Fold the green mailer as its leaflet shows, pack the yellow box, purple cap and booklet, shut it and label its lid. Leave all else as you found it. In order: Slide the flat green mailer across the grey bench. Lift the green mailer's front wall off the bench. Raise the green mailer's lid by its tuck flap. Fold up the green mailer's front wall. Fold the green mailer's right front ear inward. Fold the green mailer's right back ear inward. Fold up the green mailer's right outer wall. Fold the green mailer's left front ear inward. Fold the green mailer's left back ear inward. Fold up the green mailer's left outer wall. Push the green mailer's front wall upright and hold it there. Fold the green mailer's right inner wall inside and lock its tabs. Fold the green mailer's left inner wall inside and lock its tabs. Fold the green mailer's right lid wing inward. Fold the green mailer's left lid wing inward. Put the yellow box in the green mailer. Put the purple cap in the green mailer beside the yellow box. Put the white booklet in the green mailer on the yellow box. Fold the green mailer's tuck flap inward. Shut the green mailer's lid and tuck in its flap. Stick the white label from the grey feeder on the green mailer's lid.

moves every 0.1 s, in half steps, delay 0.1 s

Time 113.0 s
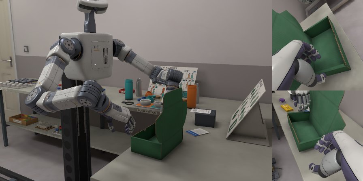C512 R481583469498591542598493519040t515519624i521574626m504574625r487575622l473576610e395560488 L532591529501600501532499595041t515481624i521425626m504424626r487425622l473424609e532553631

R525502491519532502500 L457516439504462499500m500501500
R525500493521532502500 L458522441504460499500
R525500495520532500500 L458530443504462499500
R525504493518532500500 L469550457502472500500
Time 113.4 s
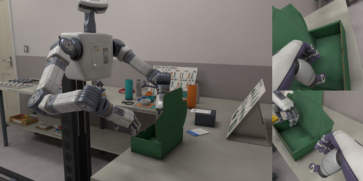C512 R487583468508584554600493495040t515519624i521574626m504574625r487575622l473576610e397563490 L523595517500600504504496600041t515481624i521425626m504426626r487425622l473424609e527555620

R527504491518532500500 L483568475500484500500
R531502490518532500500 L494578491
R536502485518532498500 L500574500
R549502472517530493500 L500558502500500498500
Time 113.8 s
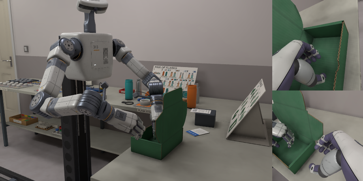C512 R493583466522575562596496471040t515519624i521574626m504574625r487575622l473576610e398566493 L518607510499600505490495599041t515481624i521425626m504426626r487425622l473424609e519560614

R563502457514528487500 L498536502
R575502444511524482500 L500520500
R580504439508518478500 L501520504
R584506440506516478500
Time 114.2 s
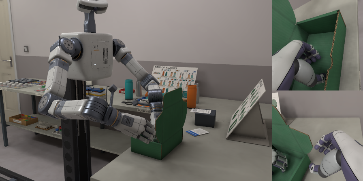C512 R506583459540566564588493452040t515519624i521574626m504574625r487575622l473576610e407567494 L518615510500600504490496599039t515481624i521427625m504427625r487425622l473424609e517563614

R584510451504516481500 L501520506
R571512486502512487500 Lm501498500
R551514520499506494500 Li500496500
R531512531 Li500496501m501497501
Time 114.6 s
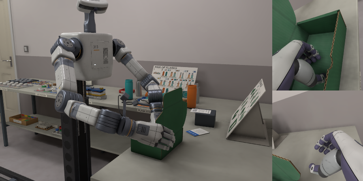C512 R523584450555557562581484443040t515519624i521574626m504574625r487575622l473576610e424563495 L518615510500600503490497599038t515481624i521428625m504427625r487425622l473424609e517563615

R516508521 Li500496501
R508504509 Li501496501m500498501
hold
Li501495501
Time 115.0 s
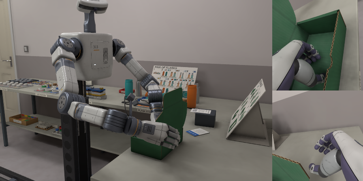C512 R527585455556557561580482443040t515519624i521574626m504574625r487575622l473576610e425566498 L518615510500600503490497599040t515481624i521427625m505426625r487425622l473424609e517563615

hold
Li501495502m499498501
hold
Li501494502
R503504495
hold
Lm500499501
R502504498 Li500493501
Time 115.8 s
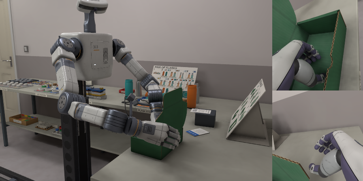C512 R527585455556557561580482443040t515519624i521574626m504574625r487575622l473576610e425566498 L518615510500600502490498599040t515481624i521427626m504425625r487425622l473424609e517563615

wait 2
R498504500 Li501492500
R493504505
R488504511
R482502514 Li500492501m500500501
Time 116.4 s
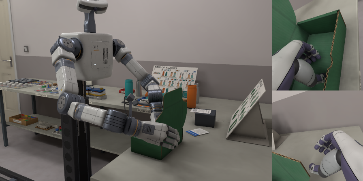C512 R526586456556557561580483443040t515519624i521574626m504574625r487575622l473576610e424567498 L518615510500600502490498599040t515481624i521426625m504425625r487425622l473424609e517563615

R475502515
R468502523
R464502536
R469502549
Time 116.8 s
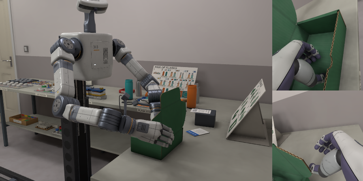C512 R521586460556557560580482443039t514520624i521574626m504574625r487575622l473576610e417571500 L518615510500600502490498600040t515481624i521426625m504425625r487425622l473424609e517563615

R483502558t502498501
R500502563t503497501 Lm501500501
R521502563t504496501
R538504556t505495501
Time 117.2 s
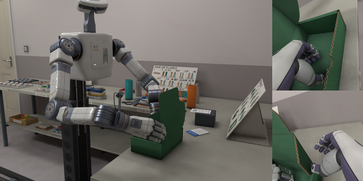C512 R516585471556557560580482443037t512522624i521574626m504574625r487575622l473576610e407577506 L518615510500600503490497600040t515481624i521426625m504425625r487425622l473424609e517563615

R553504542502500500500
R560502525t504497500
R556502503
R547504493t502500500
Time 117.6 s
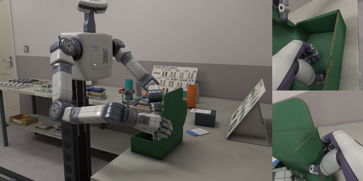C512 R525585480556557561580483443042t516517625i521574626m504574625r487575622l473576610e412579509 L518615510500600503490498599041t515481624i521426625m504425625r487425622l473424609e517563615

R536504487t501502500
R526502489t500503500
R518502488t500504500
R507504493t500505500
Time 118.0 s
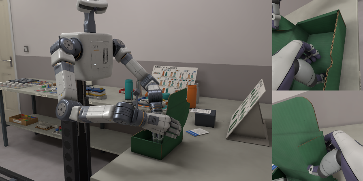C512 R533585479556556561580483443044t517515625i521574626m504574625r487575622l473576610e420576508 L518615510500600503490498600040t515481624i521426625m504425625r487425622l473424609e517563615

R496502499t499505499 Li500492501
R478502504t499506499
R459504508 Lm500501500
R443504499
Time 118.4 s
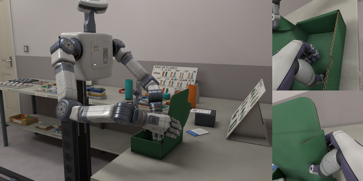C512 R532585479556557561580483443041t516518624i521574626m504574625r487575622l473576610e418577508 L518615510500600502490498600041t515481624i521426625m504425625r487425622l473424609e517563615

R435504478t499503500 L500518502i499492501
R425502462t499502500 L500512502i500492502
R415502460498498502500t499500500 L502504502i500492502
R404500478495494507500t500498500 L503482504
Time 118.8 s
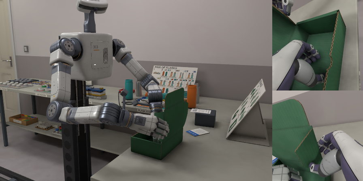C512 R518585476556557560580482442038t515522624i521575626m504574625r487575622l473576610e407579508 L518614510500600503490497599040t515481624i520425625m504426625r487425622l473424609e517563615

R403496513489490515500 L501446506e523476502
R407494543482484520500t500498500 L502408510i500502499
R422492558478480521500 L504392520499498504500i500506498
R445494560476478521500 L512402530496492509500i500507498
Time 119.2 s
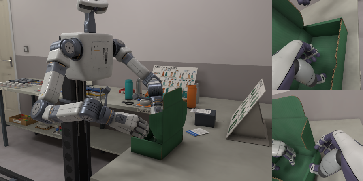C512 R497585477547566559585485449039t515520624i521575626m504574625r487575622l473576610e389577506 L518604511500600505490495599044t515481624i521419627m504426625r487425622l473424609e521559616

R480498553475478519500 L520434541491484518500
R507500547473476518500 L526462550487478525500
R525500546473476516500 L529480553485476527500
R531500545472476514500 L529486551485476525500
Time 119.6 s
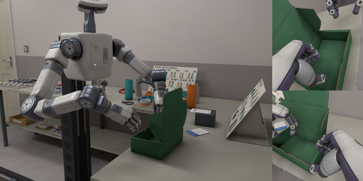C512 R490585488528582550593490465040t515519624i521575626m504574625r487575622l473576610e382572503 L521589519488599497480500598040t515481624i521425625m504426625r487425622l473424609e526558625

R531502543472476512500 L526486550485474525500
R529504541472474512500 L528488549485474525500
R531506543472474512500 L532490547485474525500
R536508540472474512500 L536492546485474525500
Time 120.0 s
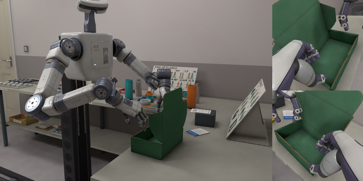C512 R496586497511593536599494484040t515519624i521575626m504574625r487575622l473576610e391570498 L526585529472594482462506592040t515481624i521425625m504426625r487425622l473424609e526563640

R540512537473472509500 L539494543485474527500
R543518530475470507500 L543498540487474525500
R547524523476468505500 L544500538489472525500
R552532516478468502500 L548502535489472525500e491508545
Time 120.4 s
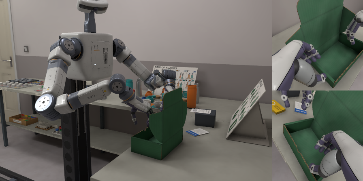C512 R504589504499598517600500506040t515519624i521575626m504574625r487575622l473576610e403569496 L534584538460585466444507582040t515481624i521425625m504426625r487425622l473424609e524567653

R554542514480468502500 L553502532486472523500
R547554513482470502500 L562502522484472522500
R532568508488478500500 L576502503481474516500
R517578505494488499500 L588502480477478509500
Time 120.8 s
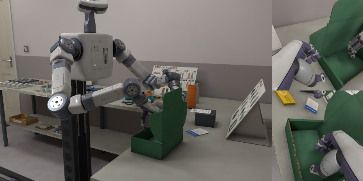C512 R514597506495600502596505528040t515519624i521575626m504574625r487575622l473576610e415569497 L545583544455574449427503569040t515481624i521425625m504426625r487425622l473424609e521569661

R506582501 L594502461476480501500
R500572498498500498500 L594504451477482496500
R498550498 L589506445478482494500
R498528500 L564506442483486495500
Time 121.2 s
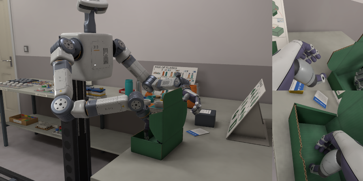C512 R516613507495600498594505533040t515519624i521575626m504574625r487575622l473576610e416572501 L565583537461562432418511556040t515481624i521425625m504426625r487425622l473424609e521570653

R496522499 L521510441489492498500
R494524499 L491514447496496499500
Ri500503501 L484512460
Ri500504501 L489506478
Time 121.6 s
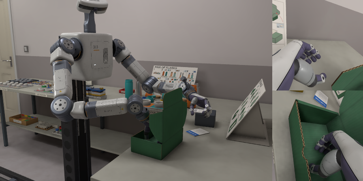C512 R517615507498600498594503533038t515519624i521572625m504573625r487575622l473576610e415573502 L572585525467556424415517549040t515481624i521425625m504426625r487425622l473424609e520570641

Rm500502501
Ri501505501
L502504498
hold
Ri501506502
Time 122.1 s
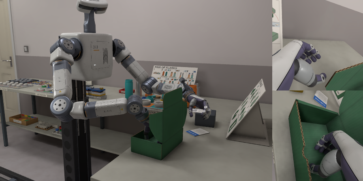C512 R517615507498600498594502533038t515519624i521572625m504574625r487575622l473576610e415573502 L570585523468556424415517549040t515481624i521425625m504426625r487425622l473424609e519571639

L504502497
Rm500502501 L505504497
Ri500507501m500502501 L505504495
Ri500507501
L504504497
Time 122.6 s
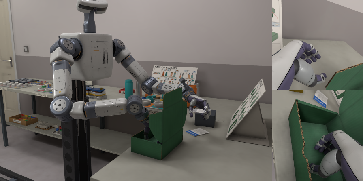C512 R517615507498600498594502533039t515519624i521573625m504574625r487575622l473576610e415573502 L570585522468556424415518549040t515481624i521425625m504426625r487425622l473424609e519571639

Ri500508501
hold
L500504498
Ri501509502 L496504501
L489502504
L483502507
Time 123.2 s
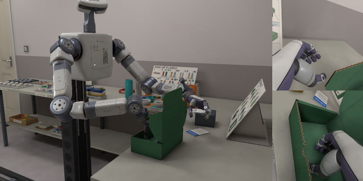C512 R517615507498600498594502533039t515519624i521573625m504575625r487575622l473576610e415573502 L569586523468556424415517549040t515481624i521425625m504426625r487425622l473424609e519571639

L478504513
Ri500510501 L473504518
L460504516
L447504509t501501500
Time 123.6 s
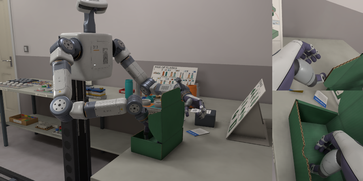C512 R517615507498600499594502533039t515519624i521573626m504575626r487575622l473576610e415573501 L565585526468556424415518549039t514480624i521425625m504426625r487425622l473424609e516574644

L438504494
Ri501511501m499501500 L439502480t503502501
L447502460t503503501
L458500445t504504501
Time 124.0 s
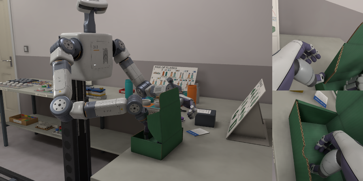C512 R517615507498600498594502533039t515519624i521573625m504575625r487575622l473576610e415573501 L553586526468557424415518549037t513478624i521425625m504426625r487425622l473424609e510579646

Ri501511501 L475502434t505505501e494498448
Ri501512501 L492504430e516480450
Rm500500501 L513504440e524474456
Rm501500501 L526504456e521476463
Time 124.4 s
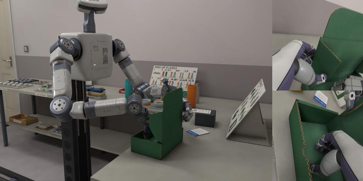C512 R516615507498600498594502533040t515519624i521574625m503575625r487575622l473576610e415573501 L547585514468556424415518549042t515483625i521425625m504426625r487425622l473424609e508579637

L526502468
L524502475t501498499
Ri500512501 L519504482t501497499
Rm500499500 L514504489t500496499
